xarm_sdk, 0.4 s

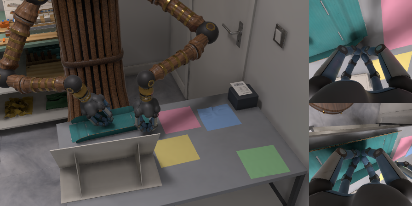R 461 -19 24, 1 48 -88, 72 61 34, 12, tips 0 -15 178, 16 0 179, 0 16 179, -16 0 179. L 579 154 34, 0 0 -100, -45 89 0, 14, tips 0 18 178, 12 0 175, 0 -16 178, -16 0 177. Base. Camera 1927 -187 1296, -75 21 -62, 28 96 -1
right.set_servo_cartesian([460.9, -19.1, 24.0, 159.0, -19.7, 137.4])
right.set_gripper_position(53)
right.move_thumb(0.0, -15.5, 177.6)
right.move_index(16.5, 0.2, 178.8)
right.move_middle(0.1, 16.3, 179.0)
right.move_ring(-15.7, 0.2, 178.6)
left.set_servo_cartesian([579.2, 154.0, 34.0, -179.8, -0.1, -153.3])
left.set_gripper_position(62)
left.move_thumb(0.0, 17.8, 178.2)
left.move_index(12.2, 0.3, 175.2)
left.move_middle(0.0, -16.0, 177.6)
left.move_ring(-16.0, 0.3, 177.4)
base.move(0.0, 0.0, 0.0)

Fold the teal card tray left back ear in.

right.set_servo_cartesian([463.0, -20.1, 6.3, 159.5, -19.4, 137.3])
right.set_gripper_position(137)
right.move_thumb(0.0, -34.4, 185.6)
right.move_index(16.4, -0.4, 178.9)
right.move_middle(0.1, 16.0, 178.8)
right.move_ring(-55.7, -7.8, 189.6)
left.set_servo_cartesian([537.4, 153.4, 30.9, -180.1, -0.1, -114.9])
left.set_gripper_position(86)
left.move_thumb(0.0, 20.0, 179.4)
left.move_index(23.3, 0.3, 180.5)
left.move_middle(0.1, -19.4, 179.5)
left.move_ring(-20.1, -0.1, 179.3)
base.move(-0.2, 0.0, 0.0)
